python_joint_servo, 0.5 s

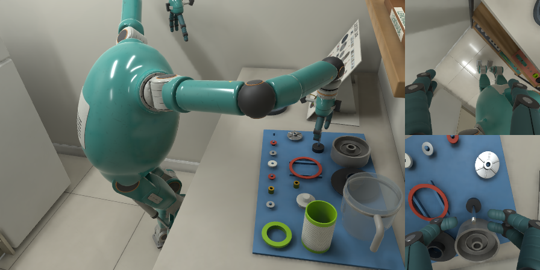R joints 106 92 -86 87 104 -84 -18, 510 -450 83, -1 0 -100, 80 59 -1, 47, tips 0 -33 130, 12 32 130, -12 32 130. L joints 153 95 -85 131 -45 102 -19, 287 236 278, 0 0 -100, 0 -100 0, 126, tips 0 75 145, 12 -74 147, -12 -74 147. Torso joints 417. Base. Camera -142 -1112 767, 27 75 -60, 91 -40 -9
right.servo_j([1.844, 1.602, -1.493, 1.526, 1.814, -1.473, -0.317])
right.gripper.move(0.047)
right.move_thumb(0.000, -0.033, 0.130)
right.move_index(0.012, 0.032, 0.130)
right.move_middle(-0.012, 0.032, 0.130)
left.servo_j([2.665, 1.662, -1.484, 2.283, -0.783, 1.772, -0.329])
left.gripper.move(0.126)
left.move_thumb(0.000, 0.075, 0.145)
left.move_index(0.012, -0.074, 0.147)
left.move_middle(-0.012, -0.074, 0.147)
torso.move(0.417)
base.move(0.000, 0.000, 0.000)

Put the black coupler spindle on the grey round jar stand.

right.servo_j([1.750, 1.574, -1.534, 1.540, 1.789, -1.332, -0.309])
right.gripper.move(0.048)
right.move_index(0.012, 0.032, 0.131)
right.move_middle(-0.012, 0.032, 0.131)
left.servo_j([2.666, 1.662, -1.483, 2.282, -0.782, 1.773, -0.329])
